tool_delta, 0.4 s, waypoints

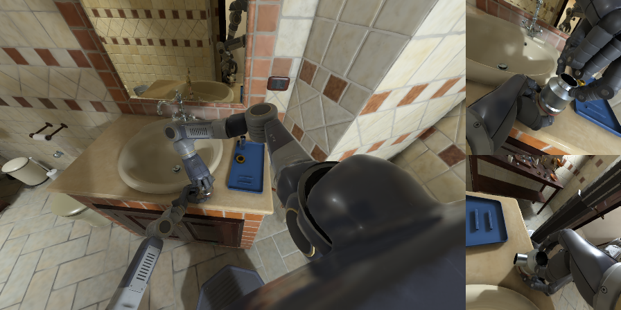R -117 559 351, 0 100 0, 60 0 -80, 31, tips 14 23 124, 23 69 125, 6 70 125, -10 40 62, -21 39 56. L -129 643 348, 77 50 40, 46 0 -89, 33, tips 15 -13 124, 15 -77 125, 7 -45 63, -10 -43 56, -22 -42 51. Base. Head -35 48. Camera 671, 0 75 67, 100 0 0

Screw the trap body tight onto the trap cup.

R500501503500500611485t503527492i498487497m500487496r500500496l500501497 L501500501500500500485t505468493i504531491m500500500r500500500l500500500 B500500500
